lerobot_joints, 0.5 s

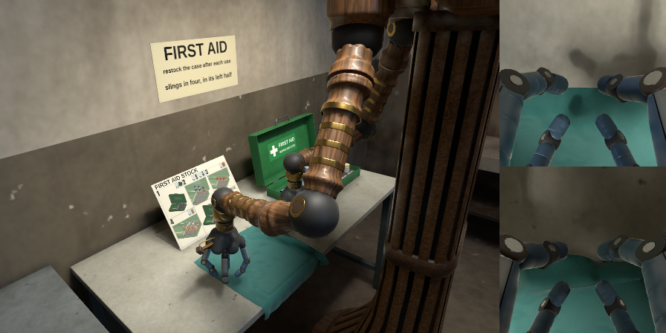R joints 44 25 -116 99 22 -92 -50, 365 34 879, -1 -7 -100, -54 84 -5, 55, tips 0 -38 179, 37 0 179, 0 37 179, -38 0 178. L joints -77 -43 55 102 31 -77 -120, 427 427 869, 1 7 -100, 79 61 5, 56, tips 0 38 178, 37 0 179, 0 -38 179, -38 0 179. Torso joints 649. Base. Camera -231 1122 1678, 56 -73 -40, -81 -59 -5
{"right_j1.pos": 44.5, "right_j2.pos": 25.2, "right_j3.pos": -116.0, "right_j4.pos": 99.4, "right_j5.pos": 21.9, "right_j6.pos": -91.9, "right_j7.pos": -49.6, "right_grip.pos": 28, "right_thumb_x.pos": 0.0, "right_thumb_y.pos": -37.6, "right_thumb_z.pos": 179.1, "right_index_x.pos": 37.3, "right_index_y.pos": -0.1, "right_index_z.pos": 178.8, "right_middle_x.pos": 0.1, "right_middle_y.pos": 37.3, "right_middle_z.pos": 179.1, "right_ring_x.pos": -37.7, "right_ring_y.pos": 0.3, "right_ring_z.pos": 178.5, "left_j1.pos": -77.0, "left_j2.pos": -42.9, "left_j3.pos": 54.9, "left_j4.pos": 101.6, "left_j5.pos": 30.9, "left_j6.pos": -77.4, "left_j7.pos": -119.9, "left_grip.pos": 29, "left_thumb_x.pos": 0.0, "left_thumb_y.pos": 37.7, "left_thumb_z.pos": 178.4, "left_index_x.pos": 37.4, "left_index_y.pos": 0.4, "left_index_z.pos": 178.5, "left_middle_x.pos": 0.0, "left_middle_y.pos": -37.7, "left_middle_z.pos": 179.0, "left_ring_x.pos": -37.5, "left_ring_y.pos": 0.2, "left_ring_z.pos": 179.2, "t1.pos": 649.4, "forward.pos": 0.0, "left.pos": 0.0, "turn_left.pos": 0.0}

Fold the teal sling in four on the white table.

{"right_j1.pos": 44.2, "right_j2.pos": 25.0, "right_j3.pos": -116.0, "right_j4.pos": 98.6, "right_j5.pos": 21.8, "right_j6.pos": -91.1, "right_j7.pos": -49.7, "right_grip.pos": 28, "right_thumb_x.pos": 0.0, "right_thumb_y.pos": -37.5, "right_thumb_z.pos": 178.8, "right_index_x.pos": 37.1, "right_index_y.pos": -0.1, "right_index_z.pos": 178.8, "right_middle_x.pos": -0.1, "right_middle_y.pos": 37.9, "right_middle_z.pos": 178.7, "right_ring_x.pos": -37.9, "right_ring_y.pos": 0.1, "right_ring_z.pos": 178.4, "left_j1.pos": -77.0, "left_j2.pos": -42.6, "left_j3.pos": 54.7, "left_j4.pos": 100.9, "left_j5.pos": 30.7, "left_j6.pos": -76.7, "left_j7.pos": -120.0, "left_grip.pos": 29, "left_thumb_x.pos": 0.0, "left_thumb_y.pos": 37.7, "left_thumb_z.pos": 178.4, "left_index_x.pos": 37.9, "left_index_y.pos": 0.3, "left_index_z.pos": 178.7, "left_middle_x.pos": 0.2, "left_middle_y.pos": -38.2, "left_middle_z.pos": 178.7, "left_ring_x.pos": -37.4, "left_ring_y.pos": 0.1, "left_ring_z.pos": 179.2, "t1.pos": 649.4, "forward.pos": 0.1, "left.pos": 0.0, "turn_left.pos": 0.0}
